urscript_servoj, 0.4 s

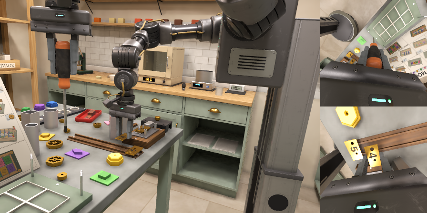R joints 84 -12 -113 82 -67 -3 -74, 441 60 59, 0 0 -100, 98 -20 0, 34. L joints 133 52 -129 113 -77 22 77, 460 401 328, 0 0 -100, 93 37 0, 29. Torso joints 880. Base. Camera 149 869 388, 19 -95 -24, -97 -21 7
servoj([1.4709, -0.2009, -1.9786, 1.4316, -1.1718, -0.0500, -1.2957]) # right
rq_move(176) # right
servoj([2.3262, 0.8994, -2.2498, 1.9801, -1.3504, 0.3848, 1.3420]) # left
rq_move(188) # left
set_torso([0.880])
set_base([0.000, 0.000, 0.0000])

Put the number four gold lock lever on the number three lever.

servoj([1.5325, 0.0326, -1.9589, 1.8286, -1.2031, -0.1343, -1.1605]) # right
rq_move(255) # right
servoj([2.3172, 0.9016, -2.2518, 1.9822, -1.3436, 0.3750, 1.3440]) # left
rq_move(255) # left
set_torso([0.884])
